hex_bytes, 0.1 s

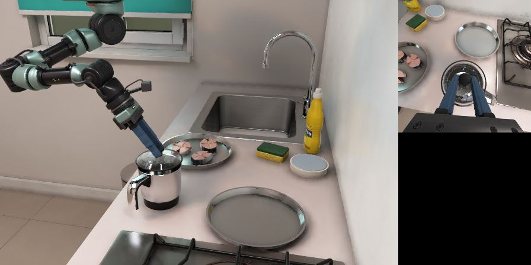R -110 445 881, 57 82 -7, -11 0 -99, 27. Camera 603, 0 41 91, 100 1 0

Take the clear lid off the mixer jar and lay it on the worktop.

8098027F3800800800FF4
